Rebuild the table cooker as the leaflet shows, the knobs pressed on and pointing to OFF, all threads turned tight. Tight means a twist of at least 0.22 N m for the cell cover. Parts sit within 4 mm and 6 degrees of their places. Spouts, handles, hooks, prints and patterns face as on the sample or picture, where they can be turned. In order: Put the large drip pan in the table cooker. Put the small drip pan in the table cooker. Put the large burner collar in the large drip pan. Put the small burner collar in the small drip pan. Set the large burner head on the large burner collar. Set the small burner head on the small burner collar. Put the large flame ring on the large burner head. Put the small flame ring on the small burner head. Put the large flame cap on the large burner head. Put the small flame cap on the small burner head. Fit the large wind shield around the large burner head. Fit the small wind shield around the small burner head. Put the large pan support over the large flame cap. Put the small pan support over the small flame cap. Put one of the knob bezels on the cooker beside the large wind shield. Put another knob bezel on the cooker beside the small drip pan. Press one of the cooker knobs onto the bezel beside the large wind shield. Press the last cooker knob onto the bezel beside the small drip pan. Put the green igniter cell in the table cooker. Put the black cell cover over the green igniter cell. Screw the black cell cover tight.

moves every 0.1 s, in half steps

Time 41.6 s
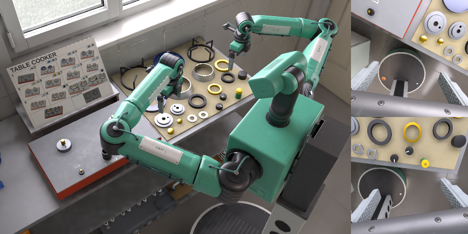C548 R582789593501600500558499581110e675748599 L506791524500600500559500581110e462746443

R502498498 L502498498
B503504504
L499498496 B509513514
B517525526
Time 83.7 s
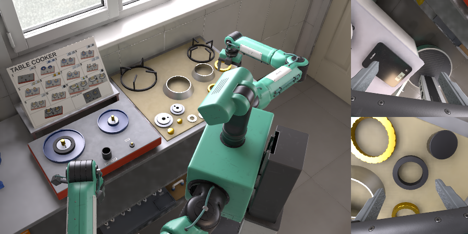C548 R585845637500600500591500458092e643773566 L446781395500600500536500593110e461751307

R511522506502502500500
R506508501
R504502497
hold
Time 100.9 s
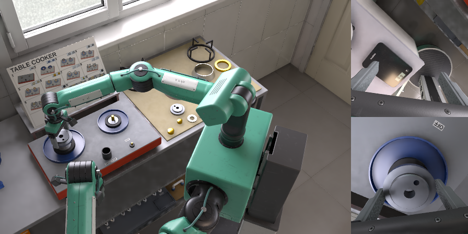C548 R390829501500600500476500403091e479757529 L445782395501600500536500593110e461751307

R502498502502500500500
hold
R504498501500500500500
R505496503
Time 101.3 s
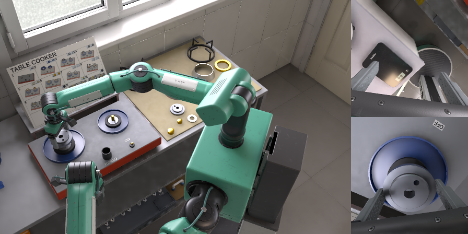C548 R390829501500600500476500403091e479757529 L445782395501600500536500593110e461751307

hold
hold
R505496503
hold
R505496503
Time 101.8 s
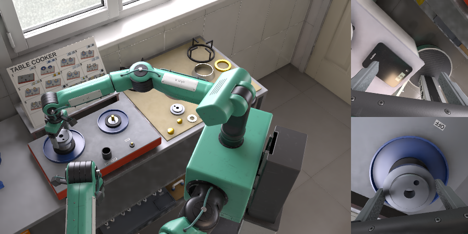C548 R390829501500600500476500403091e479757529 L445782395501600500536500593110e461751307

hold
hold
hold
R504500499
R504504501
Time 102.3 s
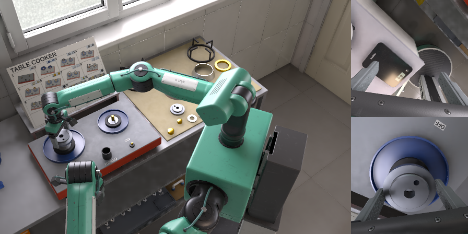C548 R390829501500600500476500403091e479757529 L445782395501600500536500593110e461751307

R504508501
R504508501
R504508501
R504508501
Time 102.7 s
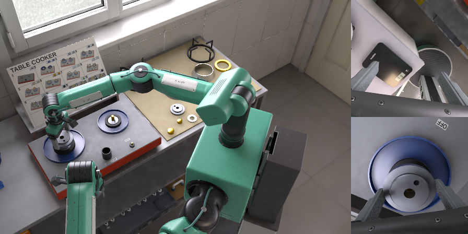C548 R390832502500600500476500403091e479758529 L445782395501600500536500593110e461751307

R502508502
R504508501
R504508501
R504508501
